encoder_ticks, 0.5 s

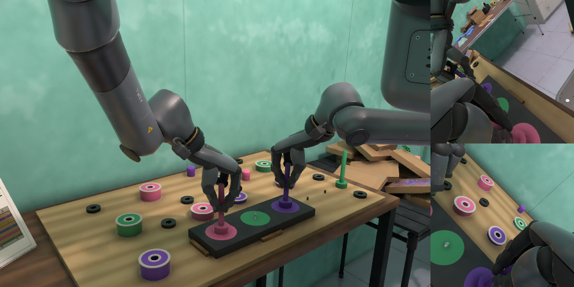R joints -4 33 -49 124 -10 -70 52, 413 -87 98, 0 0 -100, 99 13 0, 0, tips 17 38 123, 24 53 124, 6 56 124, -13 42 57. L joints 78 58 -121 95 -27 33 68, 429 103 98, 2 -1 -100, 33 94 0, 0, tips 17 -39 123, 24 -52 123, 6 -58 124, -14 -43 56. Torso joints 756. Camera -78 562 447, 72 -63 -31, -66 -75 0
2004,2427,1485,3454,1932,1249,2642,0,17,38,123,24,53,124,6,56,124,-13,42,57,2939,2703,672,3126,1744,2425,2823,0,17,-39,123,24,-52,123,6,-58,124,-14,-43,56,756

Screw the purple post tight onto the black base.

2015,2060,1534,3205,1606,850,3128,0,20,62,112,23,41,119,6,44,117,-13,43,57,2964,2614,673,3018,1695,2612,2693,3,17,-38,123,24,-55,123,6,-59,124,-13,-43,56,757
